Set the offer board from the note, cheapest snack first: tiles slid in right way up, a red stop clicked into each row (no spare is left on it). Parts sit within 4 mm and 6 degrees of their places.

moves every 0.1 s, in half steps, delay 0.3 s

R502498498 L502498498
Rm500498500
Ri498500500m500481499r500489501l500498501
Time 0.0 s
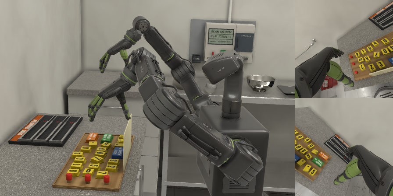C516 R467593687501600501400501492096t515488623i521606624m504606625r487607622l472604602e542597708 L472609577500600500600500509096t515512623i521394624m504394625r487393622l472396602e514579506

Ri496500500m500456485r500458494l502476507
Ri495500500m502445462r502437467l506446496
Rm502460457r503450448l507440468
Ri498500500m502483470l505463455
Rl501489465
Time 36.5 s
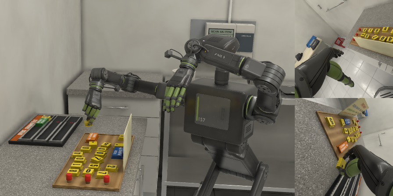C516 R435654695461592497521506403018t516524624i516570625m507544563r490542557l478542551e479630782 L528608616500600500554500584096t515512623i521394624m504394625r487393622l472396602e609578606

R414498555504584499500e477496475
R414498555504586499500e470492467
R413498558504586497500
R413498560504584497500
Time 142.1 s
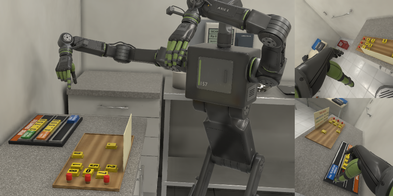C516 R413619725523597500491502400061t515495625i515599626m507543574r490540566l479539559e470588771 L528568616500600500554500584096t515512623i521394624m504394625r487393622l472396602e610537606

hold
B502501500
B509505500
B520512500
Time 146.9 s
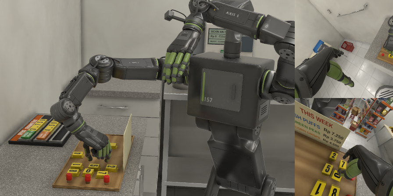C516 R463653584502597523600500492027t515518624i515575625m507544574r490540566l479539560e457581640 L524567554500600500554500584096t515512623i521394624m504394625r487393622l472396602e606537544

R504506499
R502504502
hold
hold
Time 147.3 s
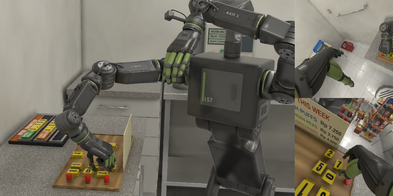C516 R466657579500597523600500501027t515518624i515575625m507544574r490540566l479539560e461585631 L524567554500600500554500584096t515512623i521394624m504394625r487393622l472396602e606537544

hold
hold
R502500502
R504508501498500502500
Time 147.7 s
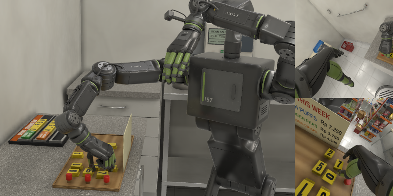C516 R466658579500597523600500501027t515518624i515575625m507544574r490540566l479539560e461586631 L524567554500600500554500584096t515512623i521394624m504394625r487393622l472396602e606537544

R504516501
R502516502
R502512500t500506500i500496500
R504506499
R504502501t500506500i500496500
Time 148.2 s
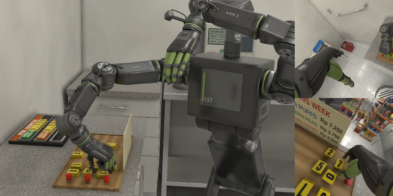C516 R466660580499597522600501501027t515518624i515575625m507544574r490540566l479539560e461587631 L524567554500600500554500584096t515512623i521394624m504394625r487393622l472396602e606537544

Rt500505500i500496500
Rt500502500i500498500l500500499
R502492502t501508498i501492498m500499498r500500498l500500498
R502484502t501514496i502486496m500500497r500500497l501500497
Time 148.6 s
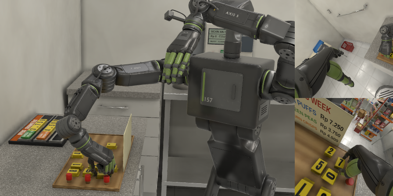C516 R466662579499597522600501501020t515523625i515572625m507544574r490540566l479539560e461588631 L524567554500600500554500584096t515512623i521394624m504394625r487393622l472396602e606537544

R502474502t501517496i502484496m500500497r500500497
R503468504i502484496m500500497r500500497l501501497
R499464516500508500500t501517496m500500497r500500497e492478522
R492464536500520502500m500500497r500500497l501500498e480474548
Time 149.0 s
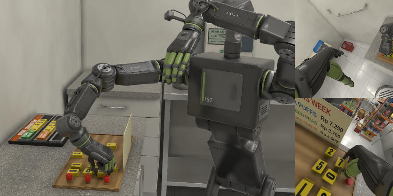C516 R466660579499597522600501501018t515524624i516570625m507544572r490540564l479539558e461587631 L524567554500600500554500584096t515512623i521394624m504394625r487393622l472396602e606537544

R481472564500536502500m500500497r500500497l500500498e471478590
R473480590500550502500e471480625
R468488609500560502500m500500497r500501497l500500498
R468494617502564502500
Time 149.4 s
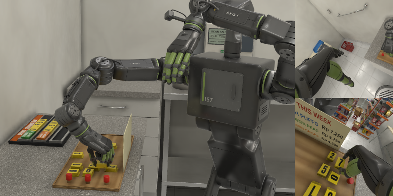C516 R464653585500597522600502491017t515525624i516570625m507544568r490540561l479540555e458582638 L524567554500600500554500584096t515512623i521394624m504394625r487393622l472396602e606537544

R466498620502566502500m500500497l500501498 L504498499
R466498618502568502500
R466498618502568502500m500501498r499501499
R466496620502566502500
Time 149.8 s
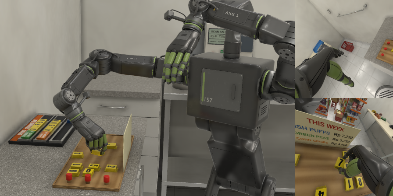C516 R458652606508597521588504452017t515525624i516570625m507544565r490541558l479540553e454580670 L524567554500600500554500584096t515512623i521394624m504394625r487393622l472396602e606537544

R464496622504566501500
R464498622504568501500r500502499l500501499e584550607
R466498620504566501500
R466500620504566499500
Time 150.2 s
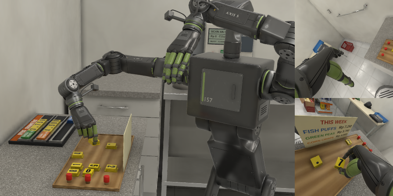C516 R449651635517597515547506412018t515525624i516570625m507545562r490541557l478541552e464587705 L524567554500600500554500584096t515512623i521394624m504394625r487393622l472396602e606538544

R466498620504566499500
R466498620504566499500
R464498620504566499500
R466498620504566499500e564510531
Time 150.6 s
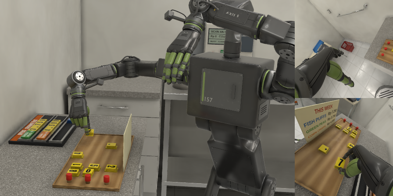C516 R441651661523597508497508400018t515525624i516570625m507545562r490543556l478542551e483596726 L524567554500600500554500584096t515512623i521394624m504394625r487393622l472396602e606538544

R466498620504568499500
R466498620504566499500t502517496
R466498620504566499500
R466498620504566499500
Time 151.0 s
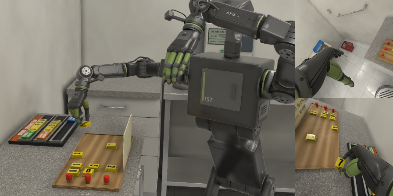C516 R432651687525597497448511415018t515525624i516570625m507545562r490543556l478542551e499599735 L524567554500600500554500584096t515512623i521394624m504394625r487393622l472396602e606538544

R466498618502566498500
R466498618502566498500
R467502613502564498500
R469506603502558498500
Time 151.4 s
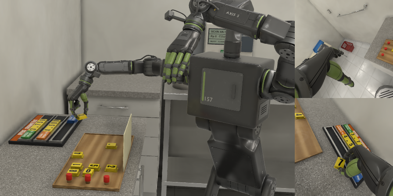C516 R424651714522597487413513452018t515525624i516570625m507545562r490543556l478542551e508598739 L524567554500600500554500584096t515512623i521394624m504394625r487393622l472396602e606538544

R475512579502546498500
R483516554504532499500
R491514528502518500500
R497512509
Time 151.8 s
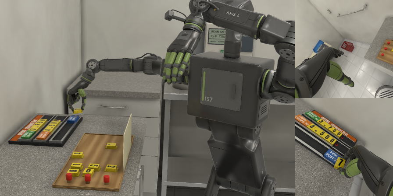C516 R417652736516596479401515492018t515525624i516570625m507545562r490543556l478542551e508595739 L524567554500600500554500584096t515512623i521394624m504394625r487393622l472396602e606538544

R500508500
R502504498502500502500
R501502496
hold
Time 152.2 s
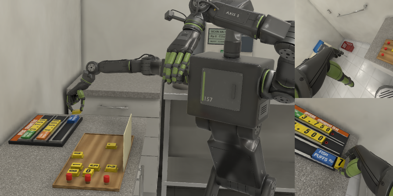C516 R415656744514596477402516508018t515525624i516570625m507545562r490543556l478542551e505596738 L524567554500600500554500584096t515512623i521394624m504394625r487393622l472396602e606538544

hold
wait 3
R501498496
hold
hold
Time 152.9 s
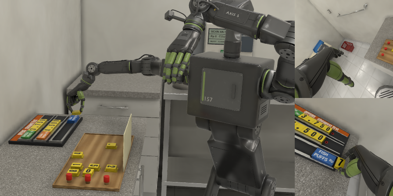C516 R414657744513597478401515508018t515525624i516570625m507545562r490543556l478542551e506596738 L524567554500600500554500584096t515512623i521394624m504394625r487393622l472396602e606538544

Rt503517495
hold
hold
R504500497
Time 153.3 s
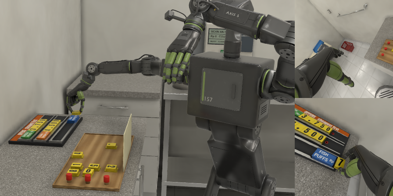C516 R414657744513597478401515508018t515525624i516570625m507545562r490543556l478542551e506596738 L524567554500600500554500584096t515512623i521394624m504394625r487393622l472396602e606538544

R503504493
R501504482
R501502469t500516496
R500502465
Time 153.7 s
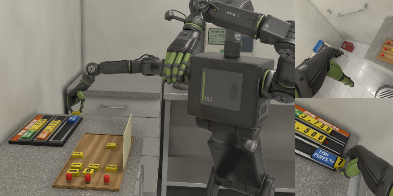C516 R414657744513597478401515508017t517525624i516571625m507545562r490543556l478542551e506597738 L524567554500600500554500584096t515512623i521394624m504394625r487393622l472396602e606538544

R498502468
R496500476
R493498483498500502500
R499500482501500516500
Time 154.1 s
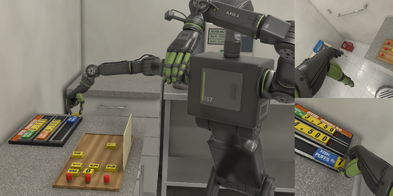C516 R414658738513597478401515508018t516525624i516571625m507545562r490543556l478542551e506596739 L524567554500600500554500584096t515512623i521394624m504394625r487393622l472396602e606538544

R506502475503500528500
R506500464499500520500
R503498459499500508500t501513497i501489498e511508502
R501498469t500504499i500496499
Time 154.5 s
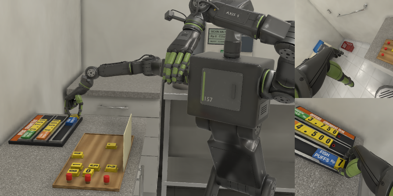C516 R413659734508597478401510508018t516524624i516570625m507545562r490543556l478542551e508597739 L524567554500600500554500584096t515512623i521394624m504394625r487393622l472396602e606538544

R501498482t500499500i500501500
Rt500496500i500503500
Rt500496500i500504500
hold
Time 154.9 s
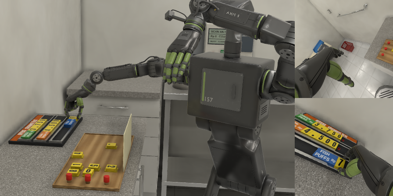C516 R414660727499598478400501508019t516524624i515570625m507545562r490543556l478542551e513598740 L524567554500600500554500584096t515512623i521394624m504394625r487393622l472396602e606538544

Rt500497500i500501500m500499504r500499502l500499501
R502496498m500498507r500500504l501498505
R502492498i500501500m500498507r500499504l500499504
R502486498m500500506r500497504l501498504
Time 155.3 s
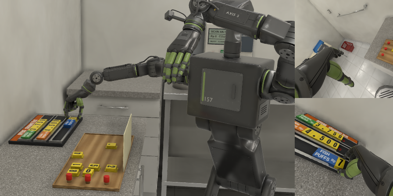C516 R414660726499598478400501508025t515520624i515575625m507545562r490543556l478542551e513598740 L524567554500600500554500584096t515512623i521394624m504394625r487393622l472396602e606538544

R505480493502494500500m500501505r500497504l501499505
R509476484504484499500r500499505
R521478468506466501500
R532482450511446502500r500500502
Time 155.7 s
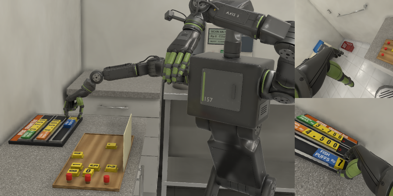C516 R414658726499598478400501508026t515518624i515575625m507543570r490541561l478540555e513597741 L524567554500600500554500584096t515512623i521394624m504394625r487393622l472396602e606538544

R543490434513428504500r500500501
R549494422515416505500
R553496420516410507500
R557498419514408510500
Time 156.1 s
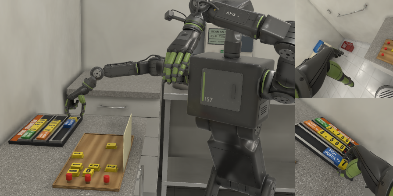C516 R418654719503599484402501483027t515518624i515576625m507544574r490540565l479539559e514597741 L524567554500600500554500584096t515512623i521394624m504394625r487393622l472396602e606538544

R557498419511408514500e491522493
R557498421509410515500e488524492
R558500423507410515500
R558500423503408518500
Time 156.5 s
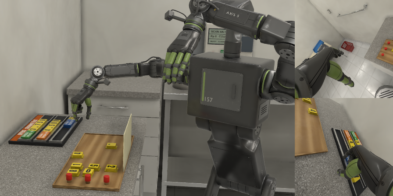C516 R429654703504600499433501426027t515518624i515576625m507544574r490540566l479539559e515600741 L524567554500600500554500584096t515512623i521394624m504394625r487393622l472396602e606538544

R558500425499408516500
R556498425497410517500
R554500428493410516500e463512484
R554500428490408514500e456512481
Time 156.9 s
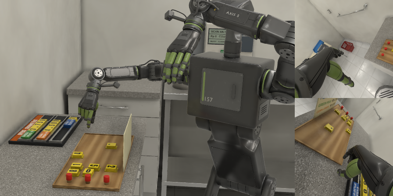C516 R441654686490599502496501400027t515518624i515576625m507544574r490540566l479539559e512603739 L524567554500600500554500584096t515512623i521394624m504394625r487393622l472396602e606538544

R552498428488408514500e447506477
R549500431488410512500
R547502433485414509500
R544504438485420505500
